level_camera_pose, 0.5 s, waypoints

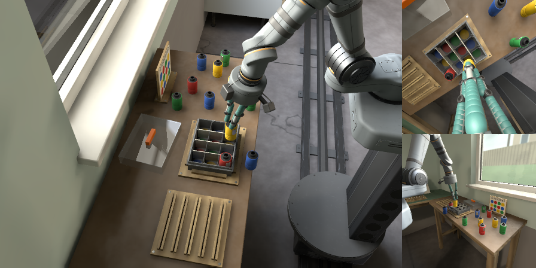R 109 900 792, -15 98 9, 4 -8 100, 18. Base. Camera 1046, 1 77 63, 100 -1 0
R527725448485598509504492600018 B500500500

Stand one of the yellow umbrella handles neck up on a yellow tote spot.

R527730448479597513505488599010
